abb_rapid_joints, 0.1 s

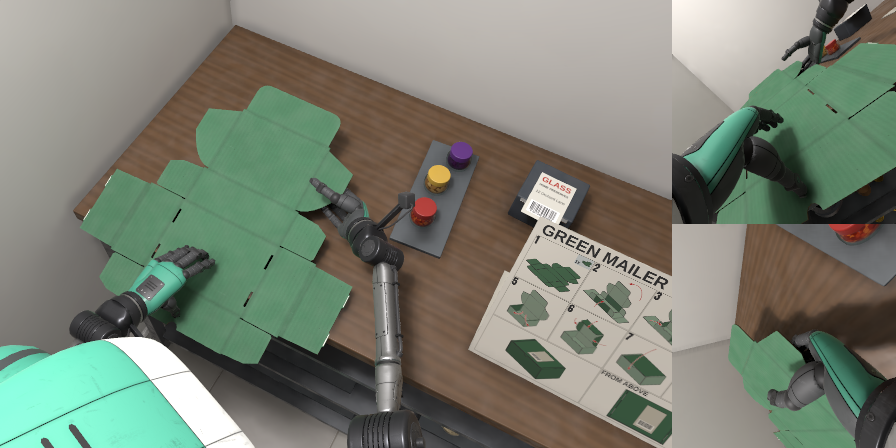R joints 53 -1 -37 48 68 -34 89, 687 117 97, 24 97 7, 60 -10 -79, 57, tips 15 11 124, 21 83 125, 4 82 126, -12 83 122, -27 86 109. L joints -30 17 9 132 28 -31 -9, 409 252 16, 47 -8 -88, -87 13 -48, 96, tips 15 13 123, 21 -106 124, 4 -107 125, -13 -107 122, -28 -104 102. Torso joints 271. Base. Camera 39 -180 1124, 48 19 -85, 45 -89 5
T_ROB_R: MoveAbsJ [52.9,-1.3,-36.9,47.6,68.4,-33.9,89.2], vmax, fine, tool0;
T_ROB_R: g_MoveTo 56.9;
T_ROB_R: Set_thumb [15.3,11.0,124.2];
T_ROB_R: Set_index [21.2,83.4,125.4];
T_ROB_R: Set_middle [4.2,82.5,125.6];
T_ROB_R: Set_ring [-12.3,83.5,121.6];
T_ROB_R: Set_little [-27.2,85.6,109.0];
T_ROB_L: MoveAbsJ [-30.2,16.9,9.5,131.6,27.6,-31.1,-8.8], vmax, fine, tool0;
T_ROB_L: g_MoveTo 96.0;
T_ROB_L: Set_thumb [15.2,12.5,122.7];
T_ROB_L: Set_index [21.1,-106.0,123.9];
T_ROB_L: Set_middle [4.2,-106.5,125.3];
T_ROB_L: Set_ring [-12.5,-106.8,121.6];
T_ROB_L: Set_little [-28.1,-103.9,102.5];
Set_torso [270.6];
Set_base [0.0,0.0,0.0];

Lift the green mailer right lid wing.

T_ROB_R: MoveAbsJ [52.8,-1.3,-36.8,47.6,68.4,-34.0,89.2], vmax, fine, tool0;
T_ROB_R: g_MoveTo 56.6;
T_ROB_R: Set_thumb [15.1,10.6,124.6];
T_ROB_R: Set_index [21.3,82.6,125.3];
T_ROB_R: Set_middle [4.2,82.7,125.6];
T_ROB_R: Set_ring [-12.4,83.7,121.6];
T_ROB_R: Set_little [-27.3,86.2,109.4];
T_ROB_L: MoveAbsJ [-30.1,16.8,10.2,133.5,27.5,-33.1,-8.1], vmax, fine, tool0;
T_ROB_L: Set_thumb [15.2,11.5,122.9];
T_ROB_L: Set_index [21.0,-105.1,124.7];
T_ROB_L: Set_middle [3.9,-106.5,125.3];
T_ROB_L: Set_ring [-12.5,-105.9,121.7];
T_ROB_L: Set_little [-28.0,-104.3,102.5];
Set_base [0.0,0.1,0.0];
